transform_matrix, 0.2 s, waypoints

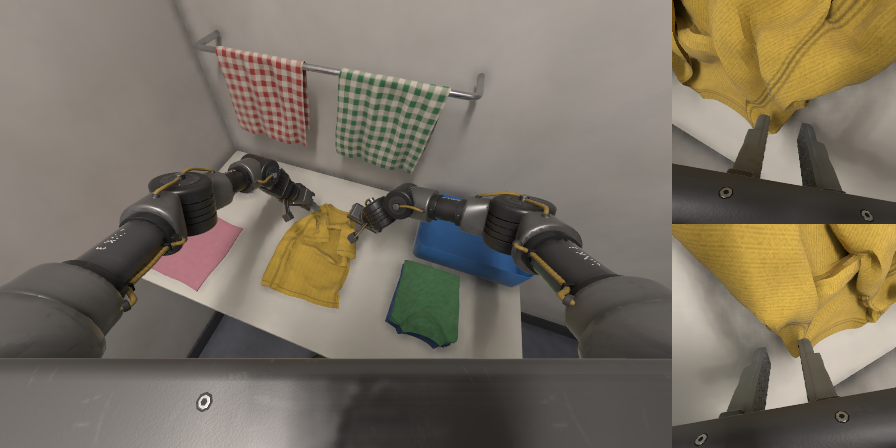R 615 -76 42, 46 20 -86, 33 87 38, 29. L 677 88 43, 21 -46 -86, 33 87 -37, 28. Base. Head 0 56. Camera 122 0 759, 56 0 -83, 0 -100 0
right matrix: -0.823 0.328 0.463 0.615 0.457 0.867 0.199 -0.076 -0.336 0.375 -0.864 0.042; gripper: 0.029
left matrix: -0.919 0.332 0.214 0.677 0.207 0.866 -0.456 0.088 -0.337 -0.375 -0.864 0.043; gripper: 0.028
base: 0.000 0.000 0.000
head: 0.001 0.977

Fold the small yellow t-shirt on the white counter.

right matrix: -0.831 0.324 0.453 0.608 0.450 0.870 0.203 -0.086 -0.328 0.372 -0.868 0.065
left matrix: -0.922 0.330 0.204 0.676 0.208 0.865 -0.458 0.098 -0.327 -0.379 -0.866 0.065
